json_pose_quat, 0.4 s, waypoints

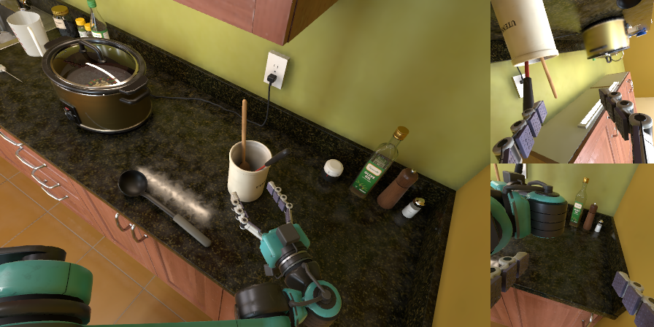R 401 -354 241, 92 10 -38, 12 -99 2, 116. L 615 -72 246, 54 83 -9, -83 55 5, 80. Camera 275 -199 793, 57 27 -77, 54 -84 10
{"right": {"position": [0.401, -0.354, 0.241], "rotation": [0.024, -0.828, -0.056, -0.557], "gripper": 0.116}, "left": {"position": [0.615, -0.072, 0.246], "rotation": [0.584, -0.335, 0.658, 0.336], "gripper": 0.080}}

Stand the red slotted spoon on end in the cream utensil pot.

{"done": true}
